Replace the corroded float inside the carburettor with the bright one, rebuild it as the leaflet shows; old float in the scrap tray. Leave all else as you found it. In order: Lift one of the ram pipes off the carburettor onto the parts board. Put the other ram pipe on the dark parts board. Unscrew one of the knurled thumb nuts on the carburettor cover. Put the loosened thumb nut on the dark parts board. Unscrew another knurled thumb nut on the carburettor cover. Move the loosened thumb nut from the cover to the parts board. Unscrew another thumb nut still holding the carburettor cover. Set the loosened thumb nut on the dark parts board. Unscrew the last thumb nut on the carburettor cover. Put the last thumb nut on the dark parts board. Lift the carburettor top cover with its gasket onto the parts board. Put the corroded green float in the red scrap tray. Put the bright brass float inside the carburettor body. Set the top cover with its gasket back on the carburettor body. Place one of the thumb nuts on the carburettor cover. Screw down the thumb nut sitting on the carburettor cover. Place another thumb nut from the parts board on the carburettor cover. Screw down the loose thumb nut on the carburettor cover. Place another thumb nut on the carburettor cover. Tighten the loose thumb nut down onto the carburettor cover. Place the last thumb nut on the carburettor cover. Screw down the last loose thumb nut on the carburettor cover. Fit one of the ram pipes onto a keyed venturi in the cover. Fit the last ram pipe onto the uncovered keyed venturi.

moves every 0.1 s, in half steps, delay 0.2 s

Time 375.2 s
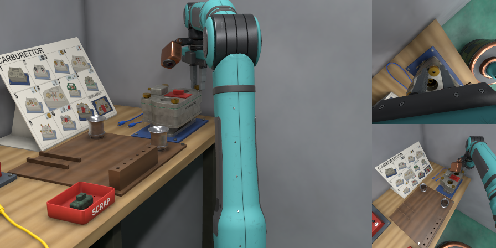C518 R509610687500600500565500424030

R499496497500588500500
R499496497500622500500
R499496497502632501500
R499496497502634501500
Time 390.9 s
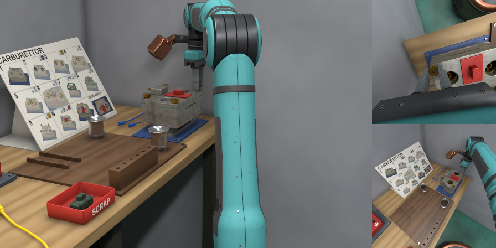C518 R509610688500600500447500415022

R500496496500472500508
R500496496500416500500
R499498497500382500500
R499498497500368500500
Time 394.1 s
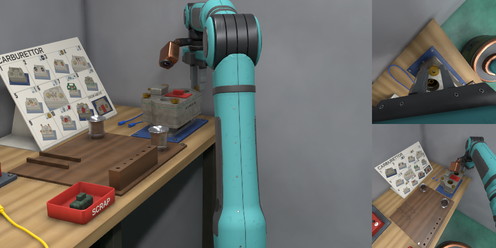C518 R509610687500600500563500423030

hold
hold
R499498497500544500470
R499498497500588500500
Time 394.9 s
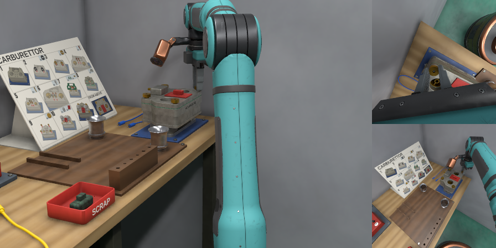C518 R509610687500600500522500403022

R500498496500634500500
R500498496500626500500
R500496496500590500500
R500496496500540500510
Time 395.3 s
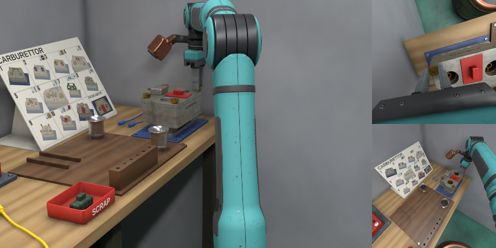C518 R509610688500600500447500415022

R500496496500472500508
R500498496500416500500
R499498497500380500500
R499498497500368500500
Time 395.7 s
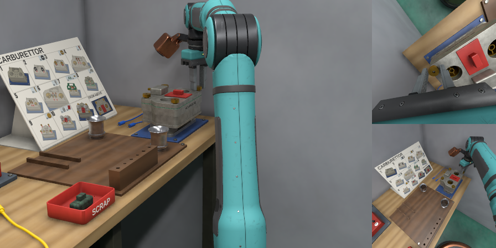C518 R509610687500600500432500426030

R499496497500366500500
R499496497500368500500
R499496497500368500500
R501498498500374500500
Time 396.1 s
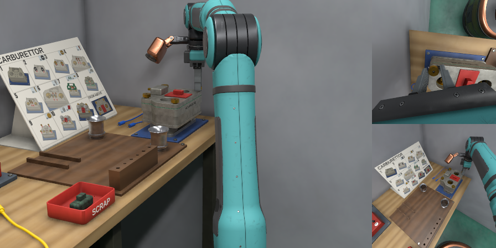C518 R509610687500600500502500400030

R501498498500410500500
R499498497498458499470
R499496497498520499500
R499496497500568500500
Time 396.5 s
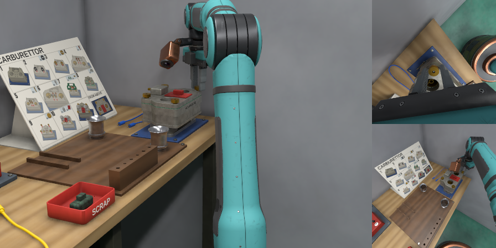C518 R509610687499600500563501422030

R499496497500598500500
R499496497500608500500
R499496497500610500500
R499496497500602500500
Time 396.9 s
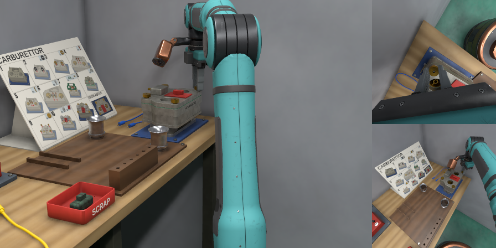C518 R509610688500600500531500405022

R499496497500572500500
R499496497500538500500
hold
hold
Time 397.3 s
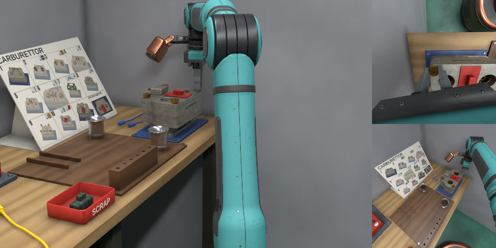C518 R509610688500600500478500402022

hold
R499496497500534500500
R499496497500568500500
R499496497500596500500
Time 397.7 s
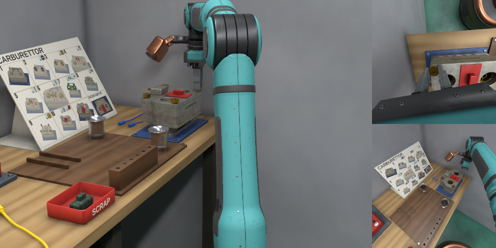C518 R509610688500600500475500403022

R499496497500598500500
R499496497500570500500
R499496497500538500500
hold
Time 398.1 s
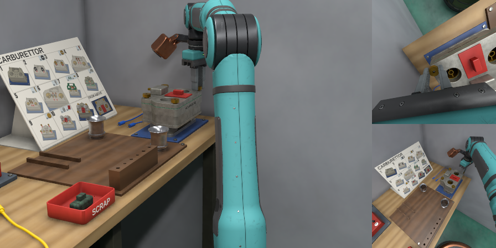C518 R509610688500600500432500427022

hold
hold
R499496497500506500516
hold
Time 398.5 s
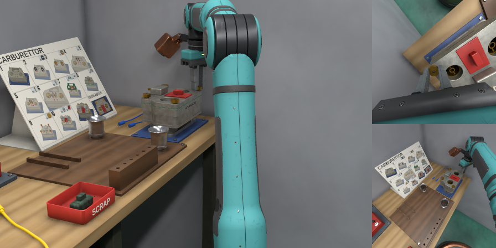C518 R509610688500600500426500433022

hold
hold
hold
hold
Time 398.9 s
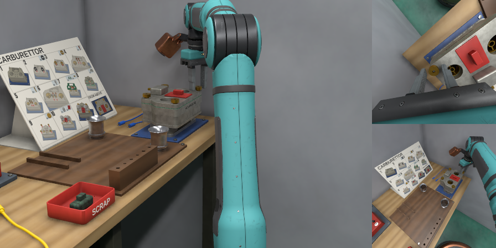C518 R509610688500600500424500435038

R499472493
R495448484
R481426453
R464426415501498498540
R448446379501498498540
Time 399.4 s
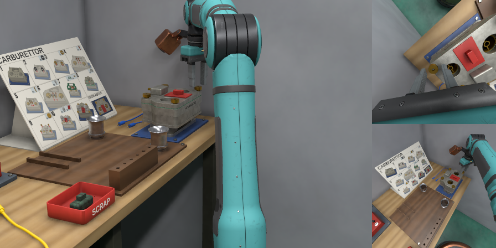C518 R509605686500600500424500435038

R441466357500500500531
R436486350
R436494348499500502500
R435498347
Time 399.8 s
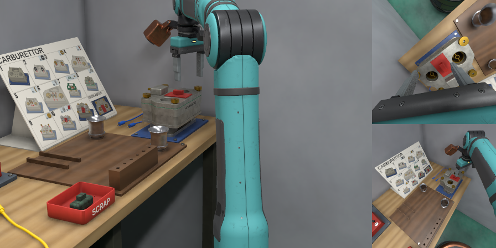C518 R501597667501600500424500435080

R435500347
R436512350
R439530356
R448564379
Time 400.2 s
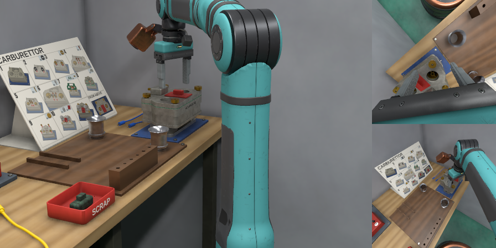C518 R490597642500600500425500434080

R460590405500498500500
R475598441
R488584470
R496552489
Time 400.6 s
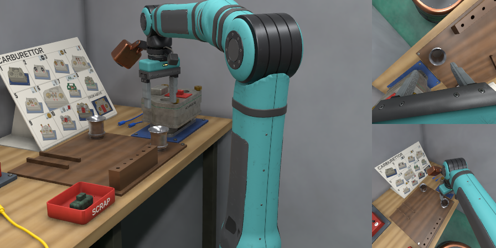C518 R481608622501600500425501434080

hold
R501504498
hold
hold
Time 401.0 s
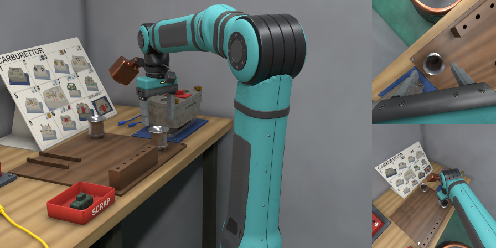C518 R480617620501600500425501434080

R501498498
hold
R503498499
hold
R503498499
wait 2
R501510498
R501524498
R501536498
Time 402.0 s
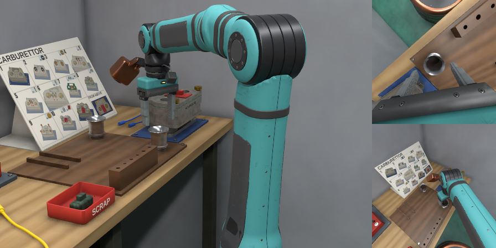C518 R481617620500600500425500434080

R501542498
R501544498
R501542498
R501530498
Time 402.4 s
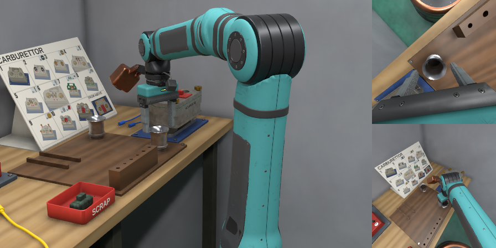C518 R481623620501600500425500434080

R501516498
R501504498
hold
R501498498500500500460
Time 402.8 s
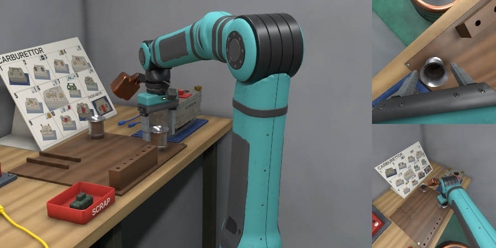C518 R481629620501600500425500434080

R501498498500500500460
R501498498500500500460
R501498498500500500460
R501498498500500500490
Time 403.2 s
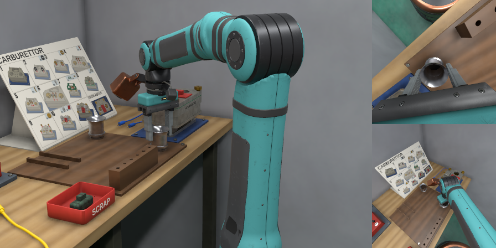C518 R481629620501600500425500434058

R501498498502500501490
R501498498502500501490
hold
hold
hold
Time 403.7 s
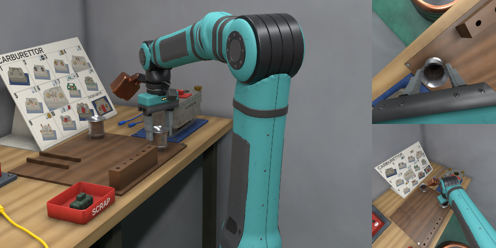C518 R481629620500600501425501434058

hold
R501474498
R500446500
R501408503
R502382510
R503364521
